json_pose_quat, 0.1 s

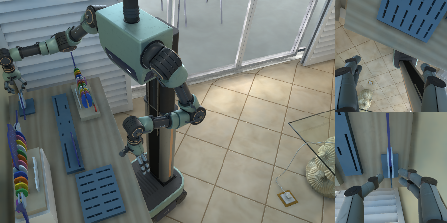R 468 -589 197, 2 -7 -100, 94 -33 4, 32, tips 0 -25 146, 12 24 146, -12 24 147. L 259 258 220, 0 0 -100, 0 -100 0, 126, tips 0 75 145, 12 -74 147, -12 -74 147. Base. Camera 708 934 1375, -48 -51 -72, -75 66 3
{"right": {"position": [0.468, -0.589, 0.197], "rotation": [0.035, 0.814, 0.579, -0.014], "gripper": 0.032, "thumb": [0.000, -0.025, 0.146], "index": [0.012, 0.024, 0.146], "middle": [-0.012, 0.024, 0.147]}, "left": {"position": [0.259, 0.258, 0.220], "rotation": [0.000, -1.000, 0.000, 0.001], "gripper": 0.126, "thumb": [0.000, 0.075, 0.145], "index": [0.012, -0.074, 0.147], "middle": [-0.012, -0.074, 0.147]}, "base": [0.000, 0.000, 0.000]}

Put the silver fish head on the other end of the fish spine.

{"right": {"position": [0.468, -0.589, 0.177]}, "left": {"position": [0.260, 0.258, 0.220]}}
